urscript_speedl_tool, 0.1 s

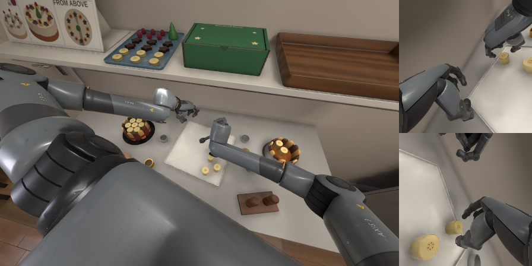R 120 601 410, 34 94 9, -10 -6 99, 28, tips 17 16 124, 26 77 125, 6 44 75, -13 40 67. L -56 554 469, 0 100 -1, -71 0 -70, 19, tips 17 -22 108, 26 -71 109, 6 -44 75, -13 -40 67. Base. Head 30 56. Camera 660, 0 83 56, 100 0 0

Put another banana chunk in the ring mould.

speedl(in_tool([0.019, -0.002, 0.047, 0.00, 0.00, 0.00]), a=5) # right
rq_move(180) # right
set_thumb([0.000, 0.000, 0.000]) # right
set_index([0.000, 0.000, 0.000]) # right
set_middle([0.000, 0.000, 0.000]) # right
set_ring([0.000, 0.000, 0.000]) # right
speedl(in_tool([0.000, 0.000, 0.000, 0.00, 0.00, 0.00]), a=5) # left
rq_move(204) # left
set_thumb([0.000, 0.000, 0.000]) # left
set_index([0.000, 0.000, 0.000]) # left
set_middle([0.000, 0.000, 0.000]) # left
set_ring([0.000, 0.000, 0.000]) # left
set_base([0.000, 0.000, 0.00])
set_head([0.00, 0.00])
